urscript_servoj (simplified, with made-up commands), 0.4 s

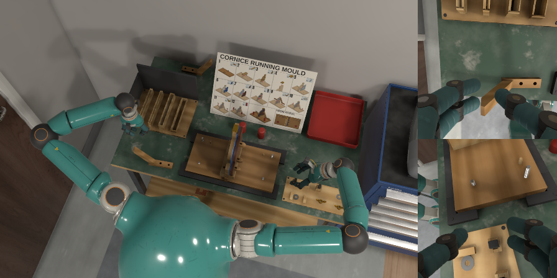R joints 67 107 -61 103 143 -65 9, 413 -358 94, -1 62 -79, 98 -15 -13, 44, tips 0 -31 146, 12 30 147, -12 30 146. L joints 122 98 -87 125 -72 86 -37, 397 303 177, 0 0 -100, 2 -100 0, 16, tips 0 17 146, 12 -16 147, -12 -16 147. Torso joints 412. Base. Camera -263 -248 1718, 41 15 -90, 28 -96 -3
right: servoj([1.1624, 1.8617, -1.0733, 1.7897, 2.4997, -1.1353, 0.1583])
right: rq_move(166)
right: set_thumb([0.000, -0.031, 0.146])
right: set_index([0.012, 0.030, 0.147])
right: set_middle([-0.012, 0.030, 0.146])
left: servoj([2.1245, 1.7147, -1.5235, 2.1844, -1.2500, 1.5093, -0.6425])
left: rq_move(223)
left: set_thumb([0.000, 0.017, 0.146])
left: set_index([0.012, -0.016, 0.147])
left: set_middle([-0.012, -0.016, 0.147])
set_torso([0.412])
set_base([0.000, 0.000, 0.0000])

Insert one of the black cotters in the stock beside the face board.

right: servoj([1.1064, 1.8499, -1.1152, 1.6822, 2.6269, -1.1673, 0.2038])
right: rq_move(167)
right: set_index([0.012, 0.029, 0.146])
right: set_middle([-0.012, 0.030, 0.147])
left: rq_move(225)
left: set_thumb([0.000, 0.016, 0.146])
left: set_middle([-0.012, -0.015, 0.146])
